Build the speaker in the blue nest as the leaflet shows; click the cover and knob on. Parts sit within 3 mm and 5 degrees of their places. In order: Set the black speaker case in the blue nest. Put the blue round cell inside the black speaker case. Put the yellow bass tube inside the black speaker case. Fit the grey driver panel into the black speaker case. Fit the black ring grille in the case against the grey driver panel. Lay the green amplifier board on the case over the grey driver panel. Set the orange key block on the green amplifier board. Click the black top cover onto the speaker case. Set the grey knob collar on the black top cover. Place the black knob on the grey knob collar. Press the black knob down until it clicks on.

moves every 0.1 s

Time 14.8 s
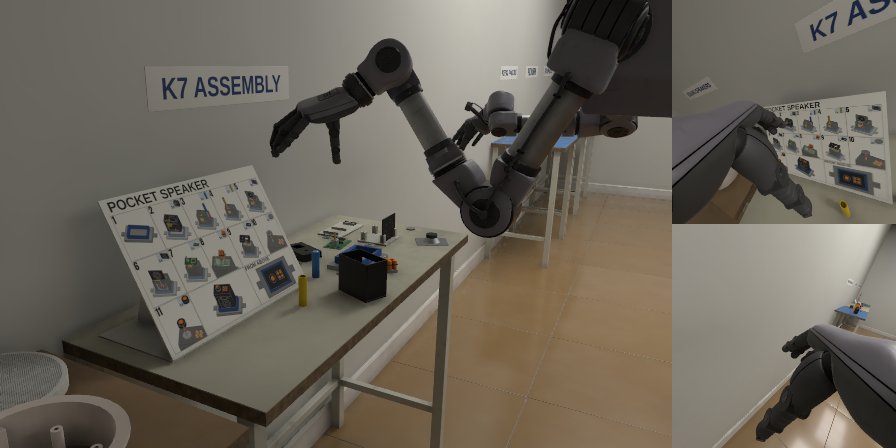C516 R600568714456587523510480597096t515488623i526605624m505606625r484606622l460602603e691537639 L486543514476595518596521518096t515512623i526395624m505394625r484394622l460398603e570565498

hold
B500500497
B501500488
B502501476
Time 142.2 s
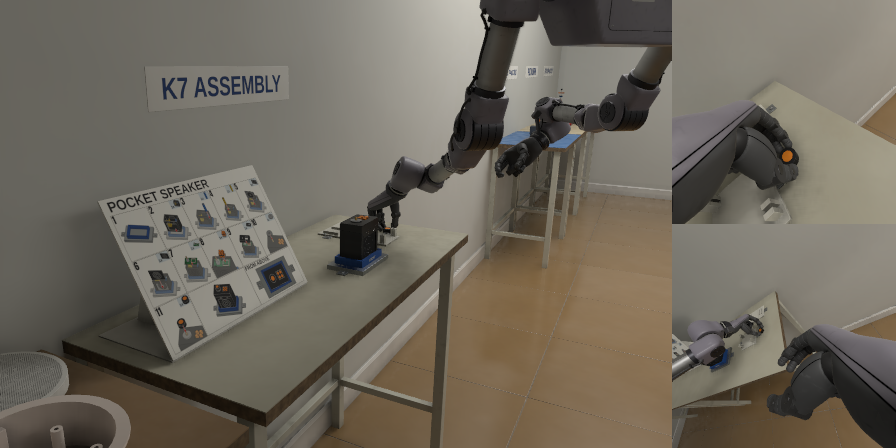C516 R629577669457541420433546559043t515518624i523576626m505576625r489540566l473537559e682532615 L539622662512598513572500431023t515473625i522436626m505435625r489460566l473462559e580538572

Lm500505500
Lt500498500i500504499m500501500
Lt501489498i499507498m500502499l500500499
Lt501483496i499509498m500504498r500500497l500500497
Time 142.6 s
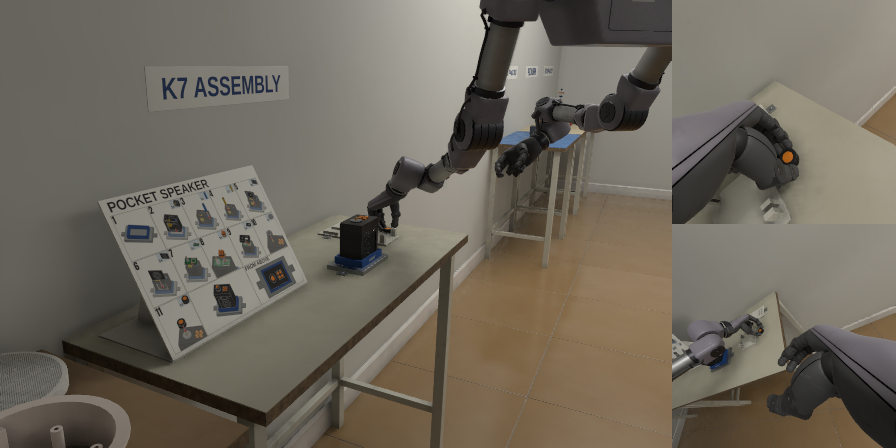C516 R629577669457541420433546559043t515518624i523576626m505576625r489540566l473537559e682532615 L539622662512598513572500431021t515474625i522437626m505437625r489460566l473462559e580538572

Lt502480494i499510497m500507497
L500501500i499511497r500500497l500500498
L500498500m500507497r500500497l500500498
L500492500i499512496l500500498
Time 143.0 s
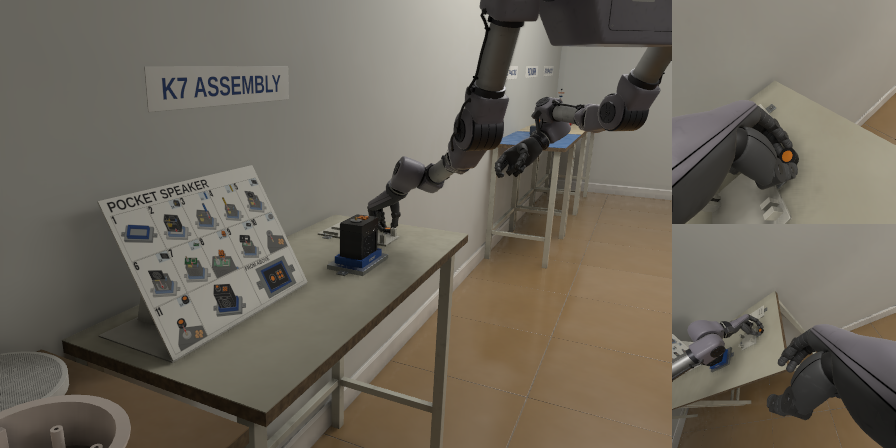C516 R629577669457541420433546559043t515518624i523576626m505576625r489540566l473537559e682532615 L539622661512598512572500431019t515472624i522437626m505438625r489460562l473462556e580538572

L499483498r500500497l500500498
L498476495
L495470487500498500500r500499497l500499498
L492464478500497500500
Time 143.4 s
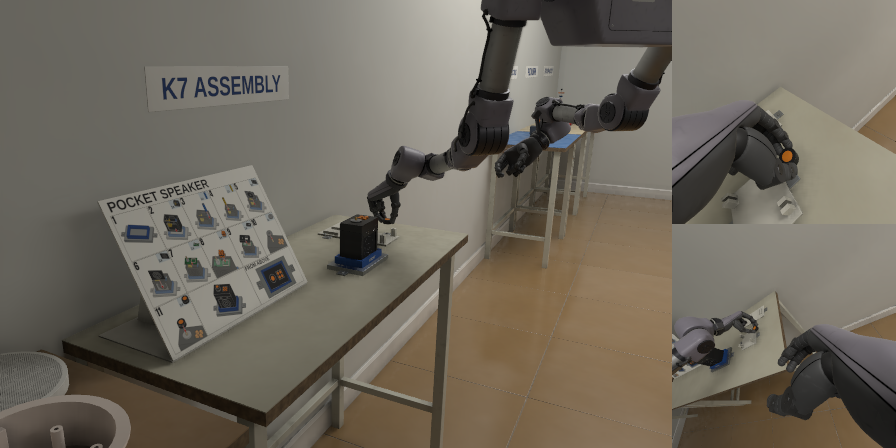C516 R629577669457541420433546559043t515518624i523576626m505576625r489540566l473537559e682532615 L538612659512598513573500432019t515472624i522437626m505438625r489460558l473462554e582540565

L489462468500496500500
L485463460500496500500r500499499l500499498
L484467455500496500500
L482471452499495500500
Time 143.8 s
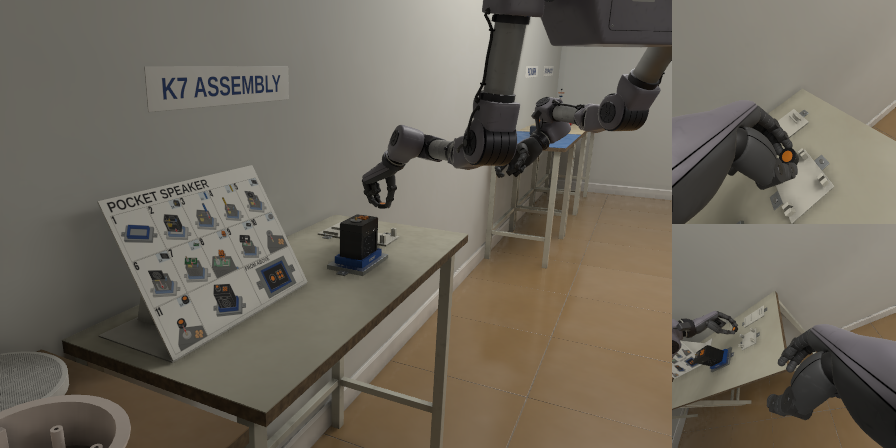C516 R629577669457541420433546559043t515518624i523576626m505576625r489540566l473537559e682532616 L532597643511598514577501436019t515472624i522437626m505438625r488458557l472461551e580543547

L482476450499495500500r500499499l500499499
L480478447500495500500
L480482447500495500500
L480484446500495500500
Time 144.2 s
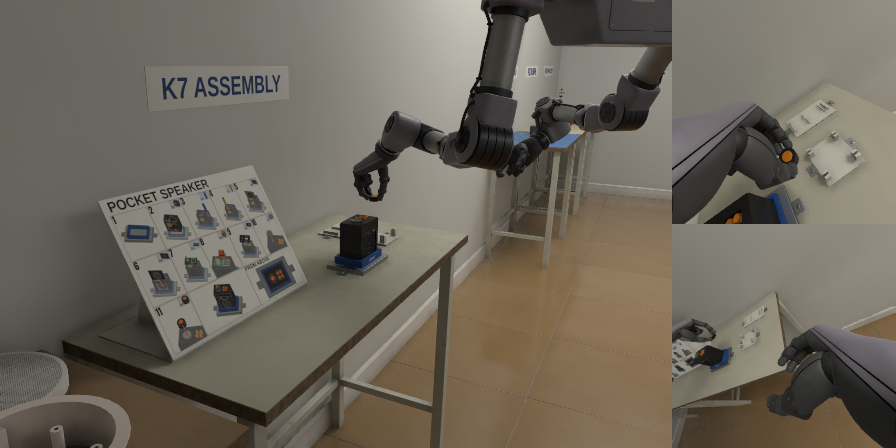C516 R629577669457541420433546559043t515518624i523576626m505576625r489540566l473537559e682532616 L525587621510598514582501442019t515472624i522437626m505438625r488457556l472460550e570539524

L480487445500494500500
L480491445499494500500
L482495449499495500500
L484498457500496500500
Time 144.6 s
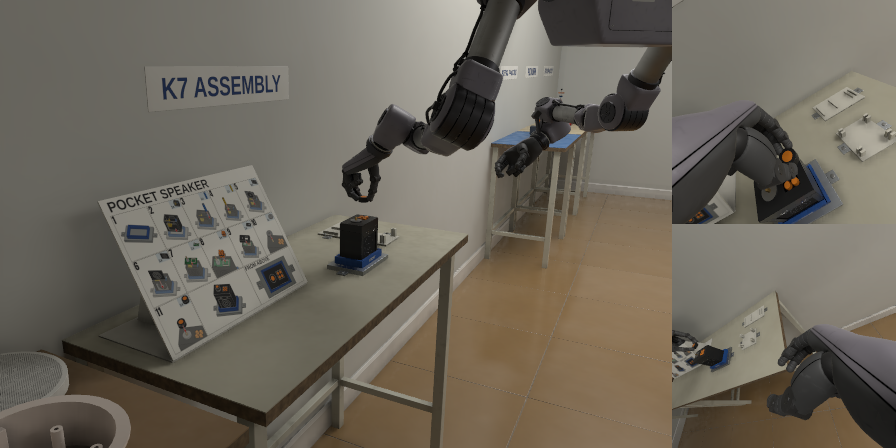C516 R629577669457541420433546559043t515518624i523576626m505576625r489540566l473537559e682532615 L517583599508599515586500449019t515472624i522437626m505438625r488457556l472460550e553523500

L487503464500496499500
L491507475500497499500
L495508485500498500500
hold
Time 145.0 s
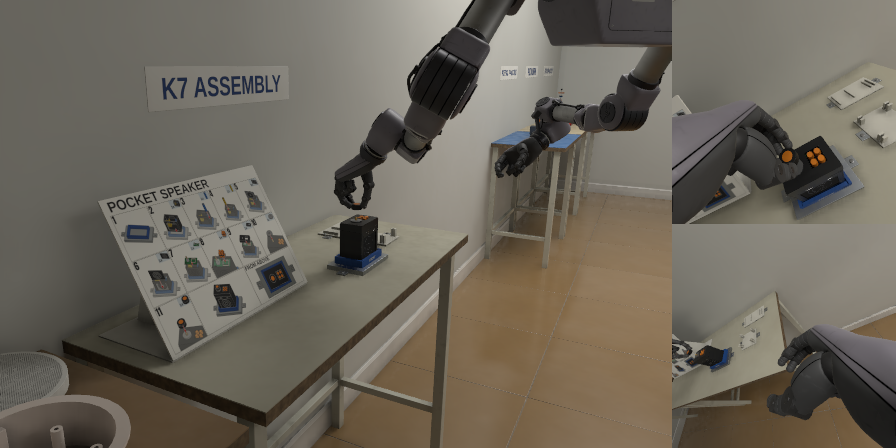C516 R629577669457541420433546559043t515518624i523576626m505576625r489540566l473537559e682532615 L512585587508598515588500453019t515472624i522437626m505438625r488457556l472460550e545511492

hold
hold
hold
L500503500
L500507500
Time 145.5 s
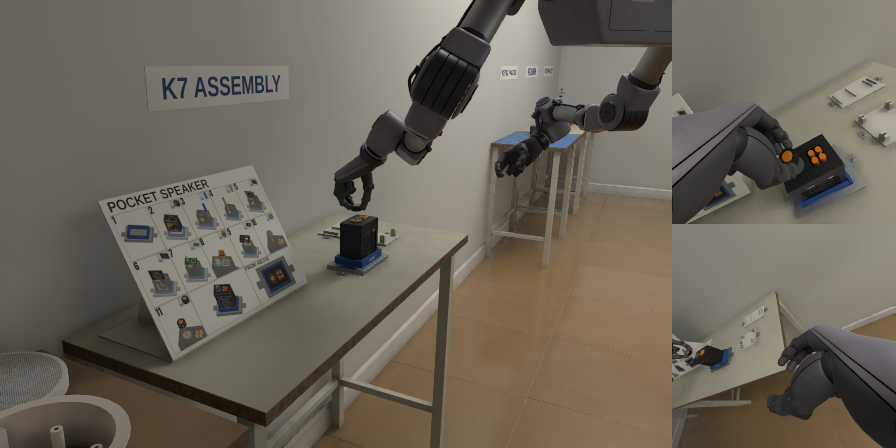C516 R629577669457541420433546559043t515518624i523576626m505576625r489540566l473537559e682532615 L512586587508599515588500453019t515472624i522437626m505438625r488457556l472460550e545512492

L501509500
L501509500
L500506500
L499504499
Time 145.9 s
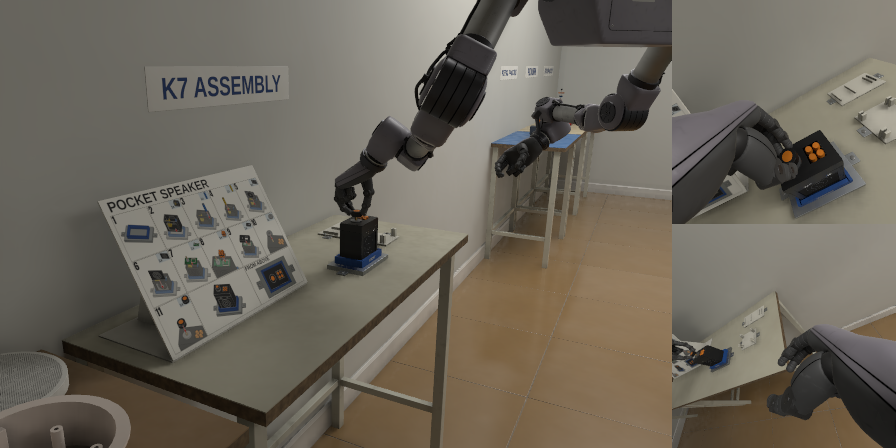C516 R630577669457541420433546559043t515518624i523576626m505576625r489540566l473537559e682532615 L513589587508598515588500453019t515472624i522437626m505438625r488457556l472460550e549515492

L499503499
L500502500
L500502500
L500503500
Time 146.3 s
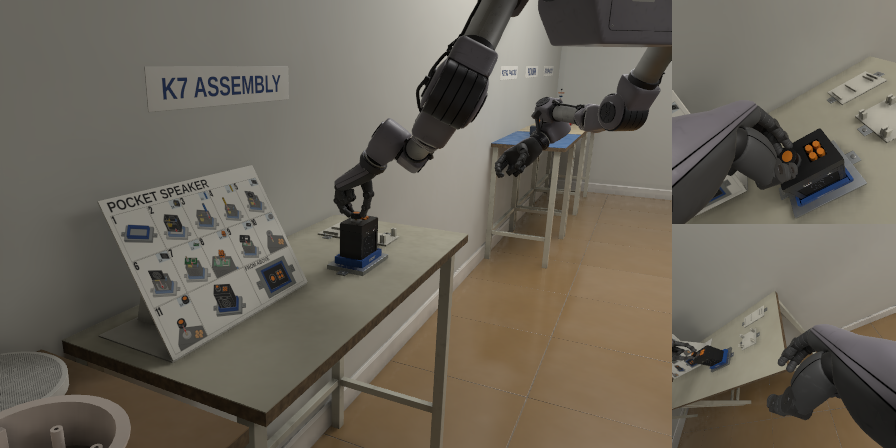C516 R629577669457541420433546559043t515518624i523576626m505576625r489540566l473537559e682532615 L512590587508599515588500453019t515472624i522437626m505438625r488457556l472460550e549515493

L500503500
L500503501
L500502500
hold
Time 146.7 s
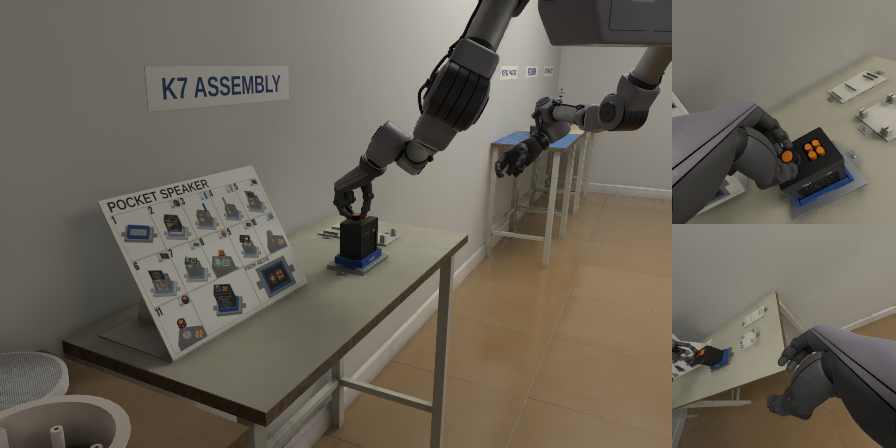C516 R629577669457541420433546559043t515518624i523576626m505576625r489540566l473537559e682532615 L512591587508599515588500453019t515472624i522437626m505438625r488457556l472460550e550516493

hold
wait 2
L501500500
hold
hold
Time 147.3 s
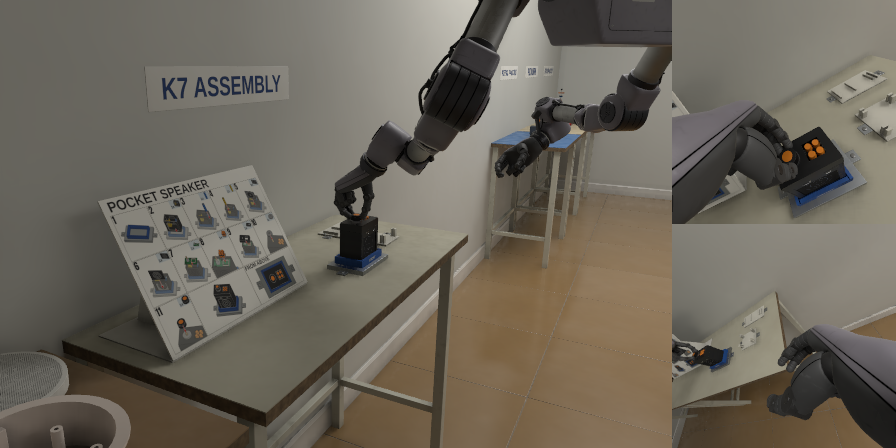C516 R629577669457541420433546559043t515518624i523576626m505576625r489540566l473537559e682532615 L512591587508599515588500453019t515472624i522437626m505438625r488457556l472460550e551516493

hold
Lt501491498i499506498m500503499
Lt500499500i500501500m500501500
Lt500501500i500499500m500499500
hold
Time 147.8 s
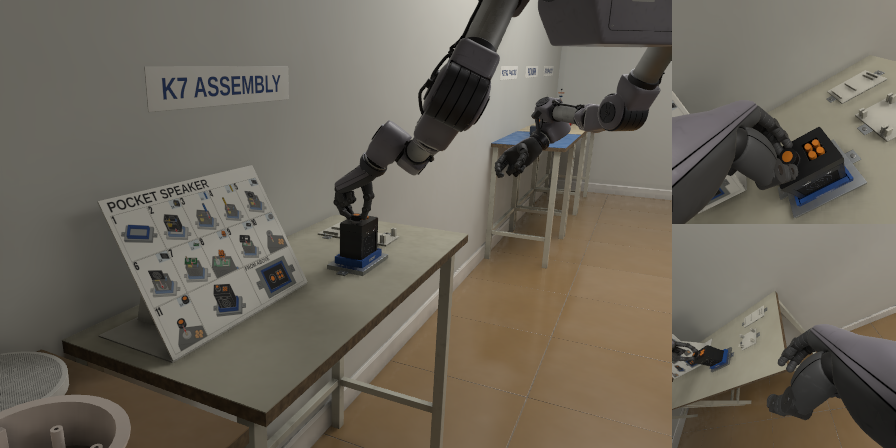C516 R629577669457541420433546559043t515518624i523576626m505576625r489540566l473537559e682532615 L512591587508599515588500453022t514474625i522436626m505437625r488457556l472460550e551516493

Lt500501500i500499500m500499500
Li500499500m500499500
Lt500503500i500497500m500497500
Lm500496500
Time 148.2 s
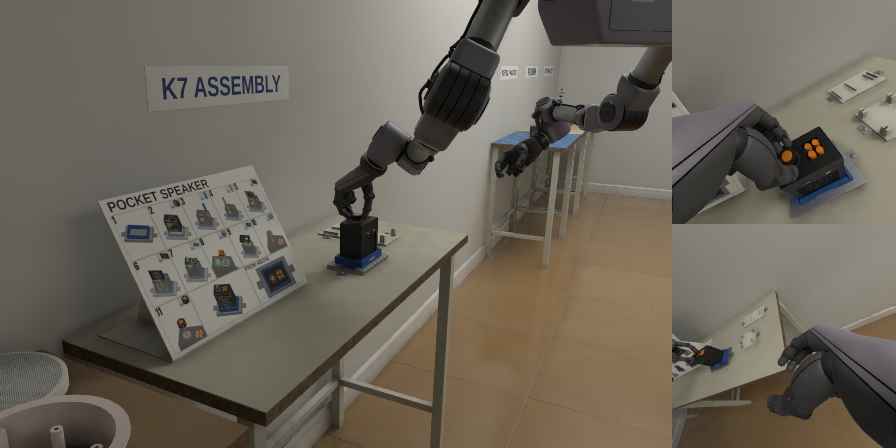C516 R629577669457541420433546559043t515518624i523576626m505576625r489540566l473537559e682532615 L513591587508599515588500453027t514476625i522434626m505434625r488457556l472460550e551516493

Lt500501500m500498500
Lt501499500i500498500m500499500r500501504l500501503
L500499500t501498500i500499499r500502506l501503505
L500497500r500503507l501502506
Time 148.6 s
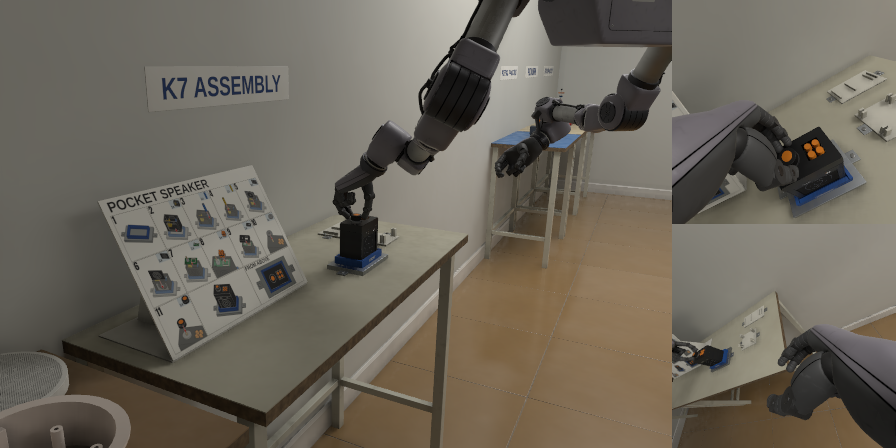C516 R629577669457541420433546559043t515518624i523576626m505576625r489540566l473537559e682532615 L513591587508599515588500453028t515475625i522432625m505433625r488459560l473462554e551516493

L499494500r500501505l500501505
L498492501r500500504l500500504
L496492503
L492494504r500500502
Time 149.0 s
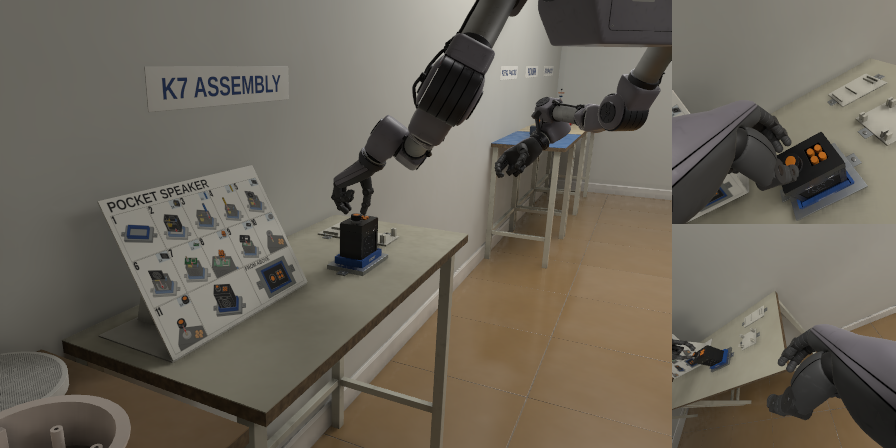C516 R629577669457541420433546559043t515518624i523576626m505576625r489540566l473537559e682532615 L511588588508598515588500453027t515475625i522432625m505433625r489460565l473462559e548514493

L490498505500499499500
L490501505
L494505504500500500500
L498508502
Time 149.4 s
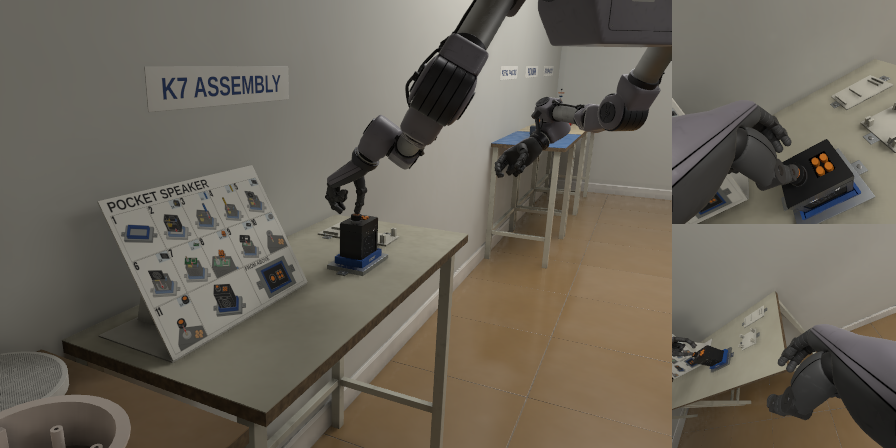C516 R629577669457541420433546559043t515518624i523576626m505576625r489540566l473537559e682532615 L508589590509598515588500453028t515475624i522432625m505433625r489460566l473462559e545514495

L500510500
L500513499
L501515498t501498500
L502517498
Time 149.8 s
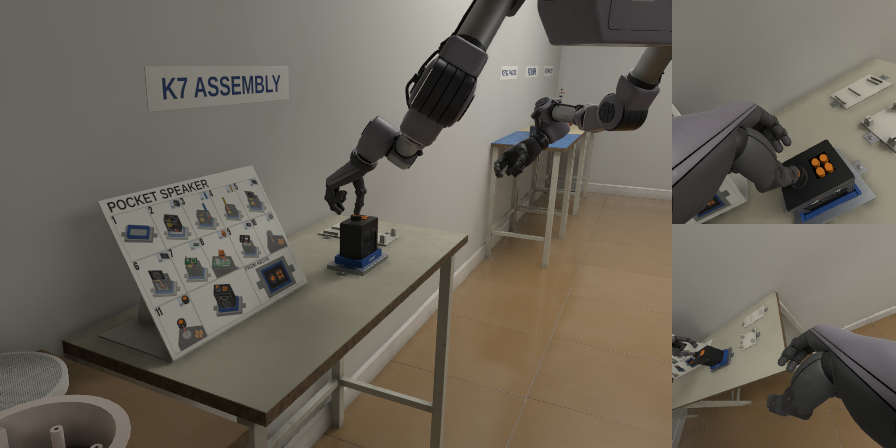C516 R629578669457541420433546559043t515518624i523576626m505576625r489540566l473537559e682532615 L508589590510598515588498452029t514476624i522432625m505433625r489460566l473462559e545515496

L502517497
L502517497t501496500
L502514497t501496501
L502509497
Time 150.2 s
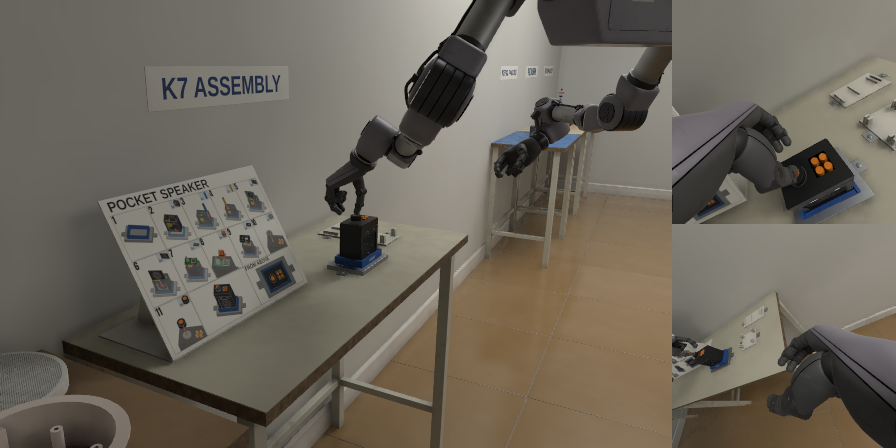C516 R629578669457541420433546559043t515518624i523576626m505576625r489540566l473537559e682532616 L508589590511598514588497452028t515475624i522432625m505433625r489460566l473462559e545515496

L501504497t501496501
L501499498t501497501
L500497499
hold
